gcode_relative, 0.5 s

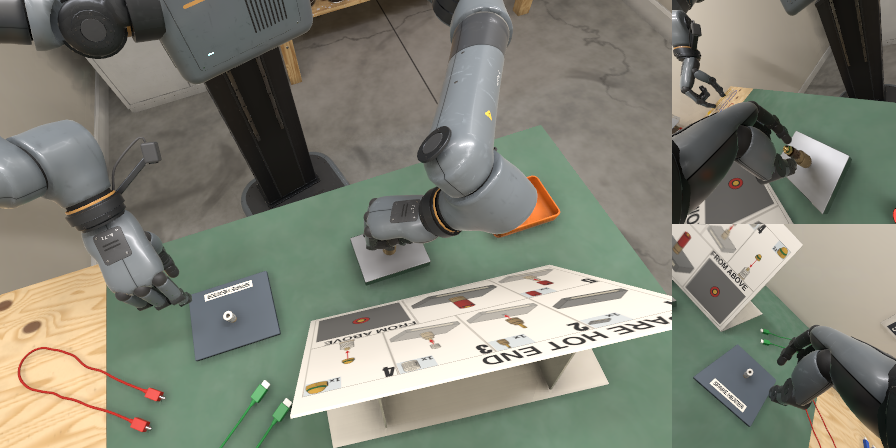R 482 -301 148, 5 -1 -100, 100 -8 5, 20, tips 17 21 124, 26 71 125, 6 44 75, -13 40 67. L 565 21 87, -4 -4 -100, 69 73 -6, 12, tips 16 -27 123, 25 -66 125, 6 -44 75, -13 -40 67. Base. Camera 782 -133 653, -45 14 -88, 50 86 -11

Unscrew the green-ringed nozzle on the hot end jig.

T1 G91 G1 X0.0 Y0.0 Z0.0 A0.0 B0.0 C0.0 S19.8
T2 G91 G1 X-1.0 Y-0.5 Z1.2 A-0.5 B0.3 C-17.7 S11.7
